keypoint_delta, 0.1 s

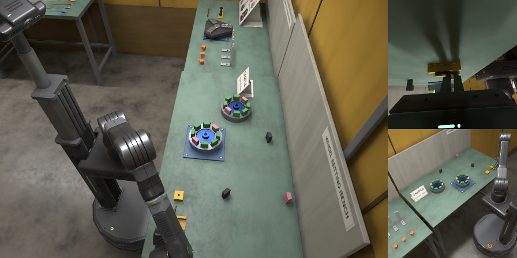R -84 1061 382, 7 64 77, -99 -1 10, 6. Base. Camera 1949, 0 77 64, 100 0 0

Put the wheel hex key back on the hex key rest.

R500500500514500499486499502 B500500500
